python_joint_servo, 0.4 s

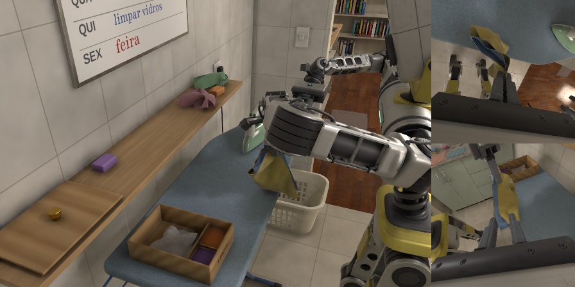R joints 112 92 -111 129 -46 50 -56, 340 -191 1131, 19 82 -53, 97 -23 0, 24. L joints 115 29 -110 112 112 -54 79, 382 4 1085, 2 -37 -93, 5 -93 37, 3. Torso joints 485. Base. Camera 236 941 1653, 30 -81 -50, -94 -33 -2
right.servo_j([1.955, 1.612, -1.933, 2.260, -0.795, 0.878, -0.969])
right.gripper.move(0.024)
left.servo_j([2.008, 0.506, -1.928, 1.963, 1.955, -0.935, 1.371])
left.gripper.move(0.003)
torso.move(0.485)
base.move(0.000, 0.000, 0.000)

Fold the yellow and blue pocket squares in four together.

right.servo_j([1.955, 1.612, -1.932, 2.259, -0.794, 0.879, -0.969])
left.servo_j([2.016, 0.427, -1.827, 1.828, 2.099, -1.143, 1.088])
left.gripper.move(0.004)
